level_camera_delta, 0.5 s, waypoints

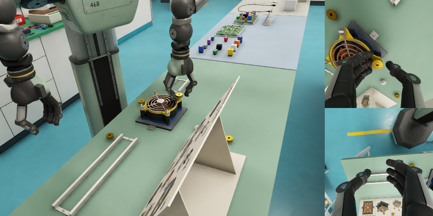R -369 410 591, -1 100 0, 46 0 89, 36, tips 0 -28 145, 23 25 146, 0 26 146, -23 26 147. L 30 492 853, -5 100 0, 98 5 19, 32, tips 0 26 145, 23 -23 146, 0 -24 147, -23 -23 146. Base. Camera 573, -4 54 84, 100 8 0

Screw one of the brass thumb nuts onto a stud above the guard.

R500500500500500500499t500499500i500500500m500500500r500500500 L499500501502370500499t500500500i500500500m500500500 B500500500
